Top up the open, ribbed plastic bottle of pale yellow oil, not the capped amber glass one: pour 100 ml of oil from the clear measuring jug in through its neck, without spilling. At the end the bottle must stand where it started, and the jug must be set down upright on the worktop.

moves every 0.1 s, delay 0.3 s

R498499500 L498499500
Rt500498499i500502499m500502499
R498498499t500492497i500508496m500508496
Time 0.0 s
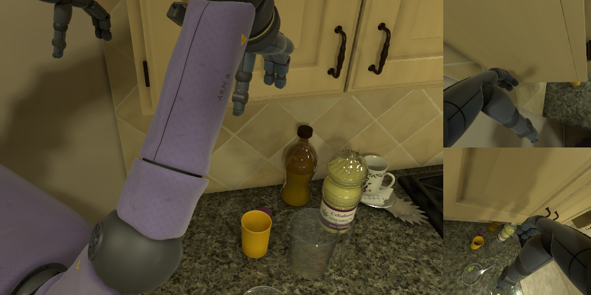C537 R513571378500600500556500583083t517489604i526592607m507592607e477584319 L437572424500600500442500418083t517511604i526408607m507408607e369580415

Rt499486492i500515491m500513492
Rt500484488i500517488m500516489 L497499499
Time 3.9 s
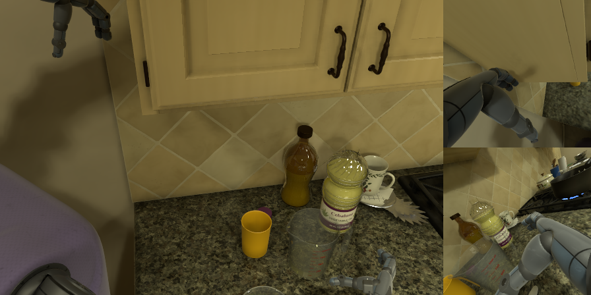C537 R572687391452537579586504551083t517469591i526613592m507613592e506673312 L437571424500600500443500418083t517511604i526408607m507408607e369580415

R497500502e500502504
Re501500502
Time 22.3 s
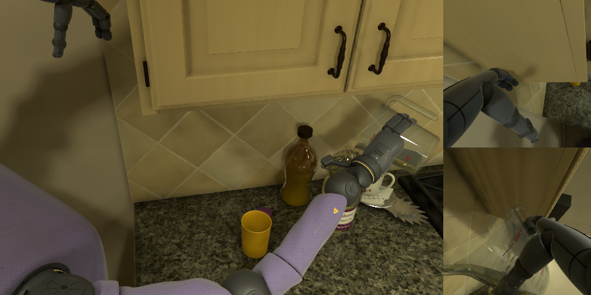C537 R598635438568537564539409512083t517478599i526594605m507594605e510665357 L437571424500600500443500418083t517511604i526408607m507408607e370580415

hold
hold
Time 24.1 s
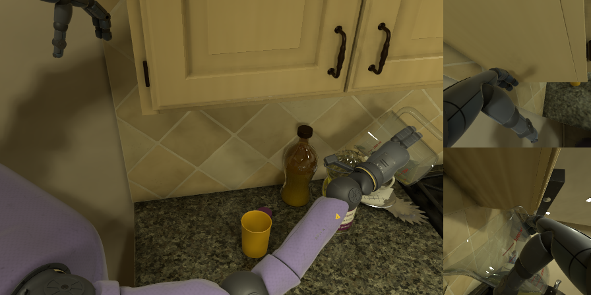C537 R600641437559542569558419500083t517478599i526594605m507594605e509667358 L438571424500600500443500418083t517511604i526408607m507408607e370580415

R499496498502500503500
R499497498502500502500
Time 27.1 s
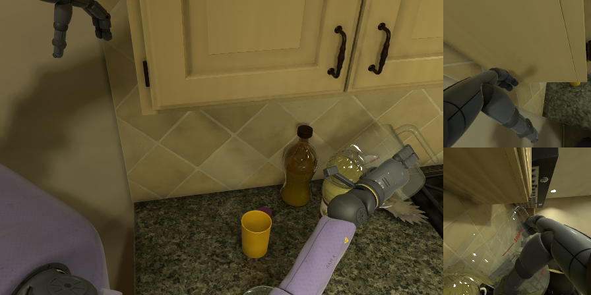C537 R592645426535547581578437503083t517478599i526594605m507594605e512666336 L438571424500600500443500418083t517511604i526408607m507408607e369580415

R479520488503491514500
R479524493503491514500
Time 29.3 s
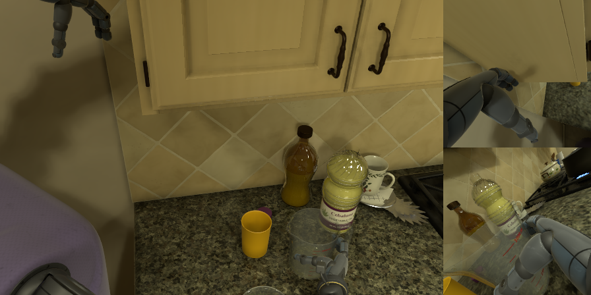C537 R560701415456529585589503545083t516478599i526594605m507594605e503683317 L437571424500600500443500418083t517511604i526408607m507408607e369579415

Rt502507503i500487502m500493501
Rt499500500i500499500m500499500
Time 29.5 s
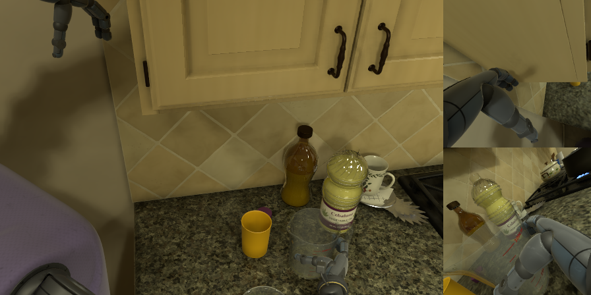C537 R560701415456528585589503545083t517479599i526594605m507594605e503683317 L437571424500600500443500418083t517511604i526408607m507408607e369579415

R498498499t499498499i500502499m500502499
Rt504495497i500503498m500503498
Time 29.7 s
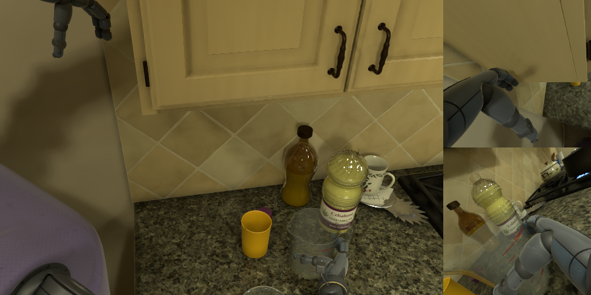C537 R560701415456529585589503545083t517479599i526594605m507594605e503683317 L437571424500600500443500418083t517511604i526408607m507408607e369579415

Rt500493494i500511492m500511492
Rt498491489i500518485m500514489
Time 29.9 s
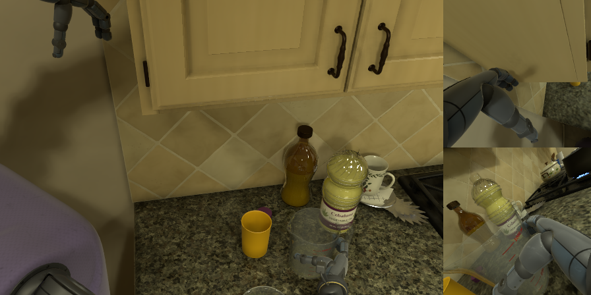C537 R560701415456529585589503545083t518478599i526595605m507595605e503683317 L437571424500600500443500418083t517511604i526408607m507408607e369579415

Rt495493489i500515488m500512491
Rt499496495i500507494m500507495
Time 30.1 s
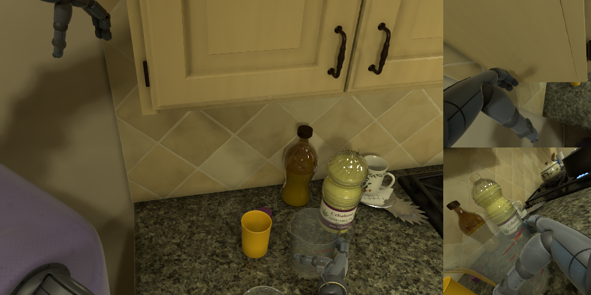C537 R559701415456529585589503545083t518476598i526598604m507598604e503683317 L437571424500600500443500418083t517511604i526408607m507408607e369579415

Rt501499499
hold
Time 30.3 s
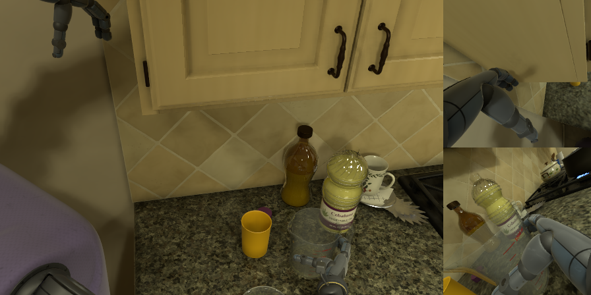C537 R559701415456529585589503545083t518472594i526606597m507606597e503683317 L437571424500600500443500418083t517511604i526408607m507408607e369579415

R499498499t501500500
R500497496
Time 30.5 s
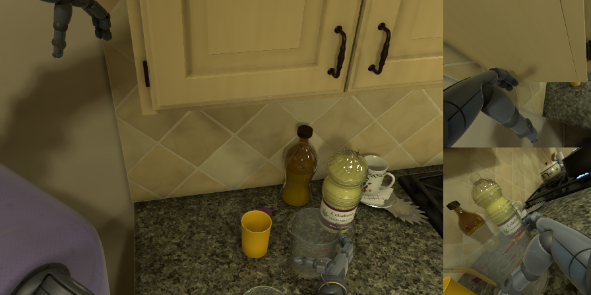C537 R559701415456529585589503545083t515469589i526613592m507613592e503683317 L437571424500600500443500418083t517511604i526408607m507408607e369579415

R503494491
R506492485
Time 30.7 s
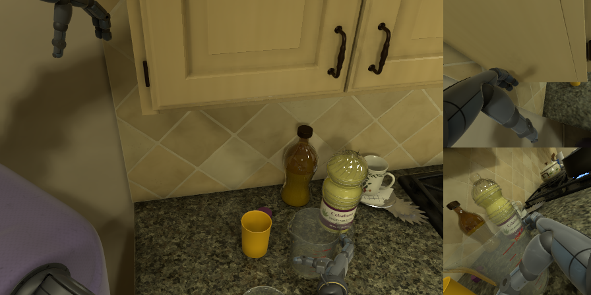C537 R559701415456529585589503545083t517469590i526613592m507613592e503683317 L437571424500600500443500418083t517511604i526408607m507408607e369579415

R509487479
R511482474
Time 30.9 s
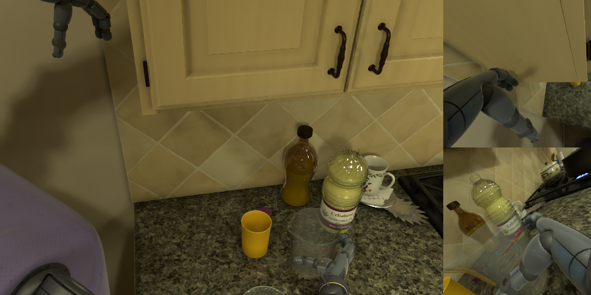C537 R560701414456529585589503545083t517469590i526613592m507613592e503683317 L437571424500600500443500418083t517511604i526408607m507408607e369579415

R514476470
R515472468
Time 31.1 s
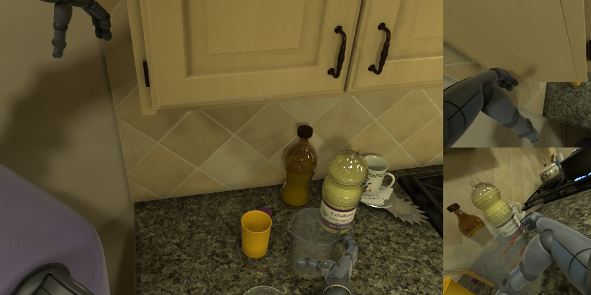C537 R561700411456529585589503545083t517469590i526613592m507613592e503682315 L437571424500600500443500418083t517511604i526408607m507408607e369579415

R514471470
R512473473
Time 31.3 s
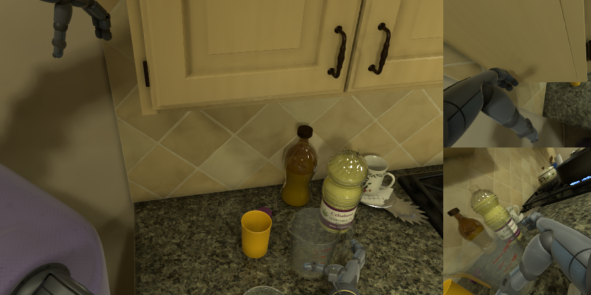C537 R564696405456529585589503545083t517469590i526613592m507613592e503680313 L437571424500600500443500418083t517511604i526408607m507408607e369579415

R509479479
R505486486
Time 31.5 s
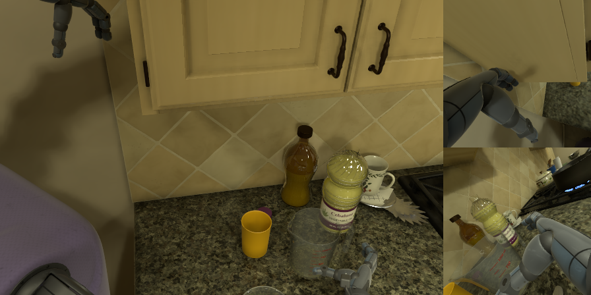C537 R568690398456529585589503545083t517469590i526613592m507613592e504676310 L437571424500600500443500418083t517511604i526408607m507408607e369579415

R502491492
hold
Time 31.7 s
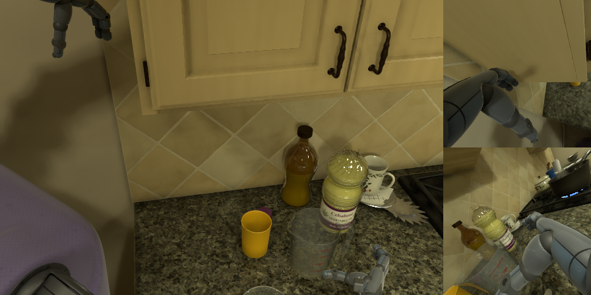C537 R571685392456529585589503545083t517469590i526613592m507613592e504673309 L437571424500600500443500418083t517511604i526408607m507408607e369579415

hold
hold
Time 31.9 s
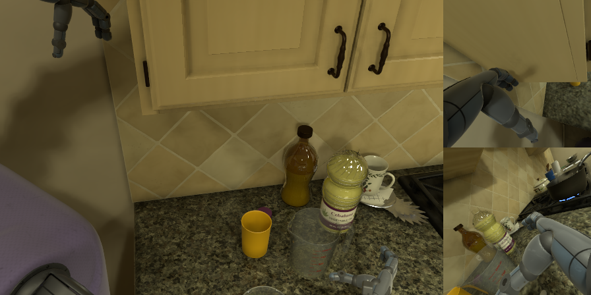C537 R573682389456528585589503545083t517469590i526613592m507613592e505671308 L437571424500600500443500418083t517511604i526408607m507408607e369579415

hold
hold
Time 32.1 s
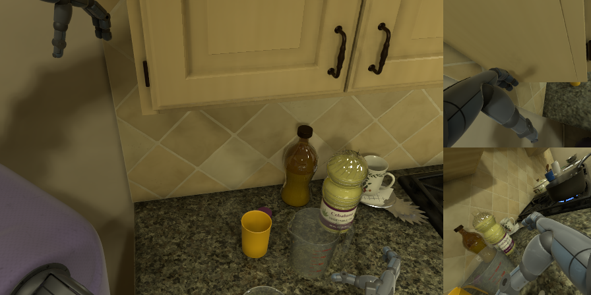C537 R573681388456528585589503545083t517469590i526613592m507613592e505671308 L437571424500600500443500418083t517511604i526408607m507408607e369579415

R498499500
hold
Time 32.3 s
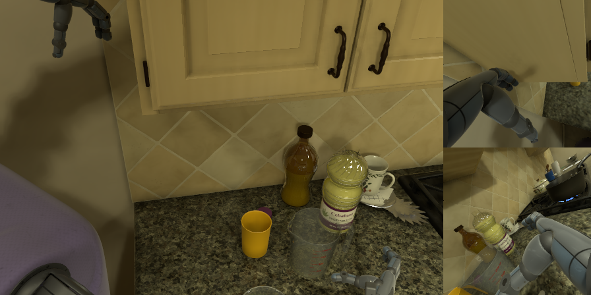C537 R573681388456528585589503545083t517469590i526613592m507613592e505671308 L437571424500600500443500418083t517511604i526408607m507408607e369579415

hold
R498498500
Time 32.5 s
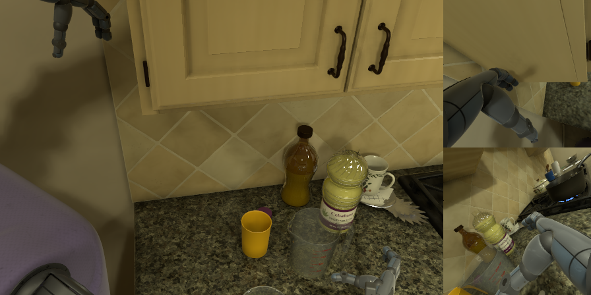C537 R573681388456528585589503545083t517469590i526613592m507613592e505671308 L437571424500600500443500418083t517511604i526408607m507408607e369579415

hold
hold
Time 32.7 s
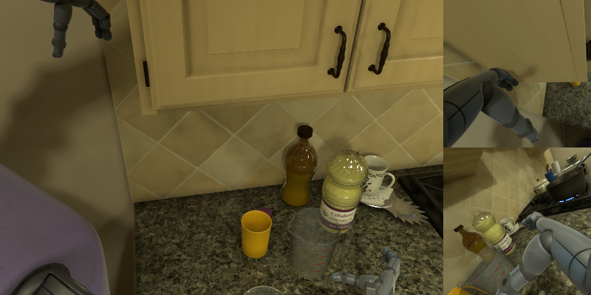C537 R573681388456528585589503545083t517469590i526613592m507613592e505671308 L437571424500600500443500418083t517511604i526408607m507408607e369579415

hold
hold
